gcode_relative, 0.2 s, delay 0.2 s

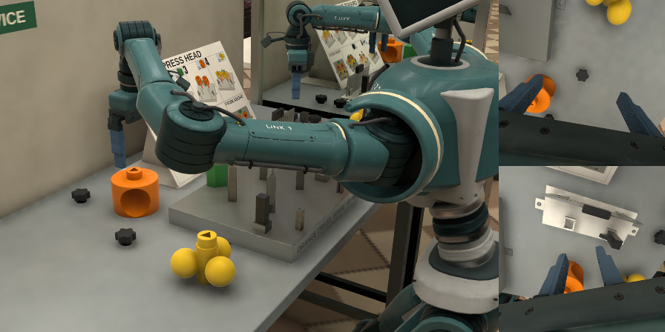R 482 -336 162, -1 0 -100, 47 -88 -1, 41. L 481 296 209, 1 0 -100, 0 100 0, 110. Base. Camera -236 1103 644, 47 -79 -40, -86 -52 1

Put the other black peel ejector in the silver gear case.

T1 G91 G1 X0.0 Y-28.9 Z-12.6 A-0.2 B0.1 C-10.4 S41.3
